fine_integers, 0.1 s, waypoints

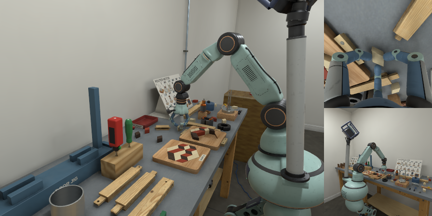R 456 -85 20, -1 -1 -100, 51 -86 0, 28, tips 0 -23 132, 19 11 132, -18 10 132. Base. Camera 21 1004 487, 44 -85 -29, -89 -46 2
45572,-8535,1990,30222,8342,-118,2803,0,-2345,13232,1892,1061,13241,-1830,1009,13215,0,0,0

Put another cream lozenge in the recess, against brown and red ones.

45575,-8535,2808,30162,8463,-80,1299,0,-2194,13135,1566,891,13028,-1562,915,13048,-40,43,-1
